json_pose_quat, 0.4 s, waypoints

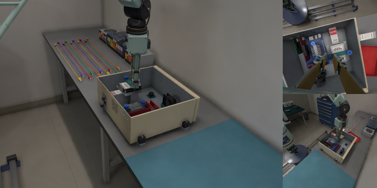R 774 466 967, 0 0 -100, 37 93 0, 28. Base. Camera 283 -414 1512, 44 73 -52, 87 -49 5
{"arm": {"position": [0.774, 0.466, 0.967], "rotation": [0.001, 0.189, 0.982, 0.002], "gripper": 0.028}, "base": [0.000, 0.000, 0.000]}

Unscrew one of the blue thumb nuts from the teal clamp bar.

{"arm": {"rotation": [0.002, 0.490, 0.872, 0.001]}}
